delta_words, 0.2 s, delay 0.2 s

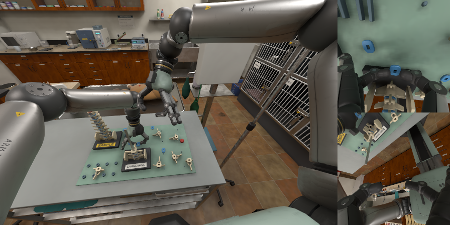R -65 267 288, -31 79 -54, 86 -1 -51, 42, tips 0 -31 129, 23 102 129, 0 29 130, -23 102 129. L -185 597 375, 0 97 -25, 99 4 13, 17, tips 0 20 129, 23 -91 139, 0 -14 131, -23 -86 141. Base. Camera 635, 0 67 74, 100 0 0

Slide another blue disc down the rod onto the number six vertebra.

R right 0 tipaway 0 open 1t500500500m500500500r500500500 L left 8 up 106 near 13 tipaway 1 ccw 24 close 14t500496498i500499499m500505497r500503501 B500500500
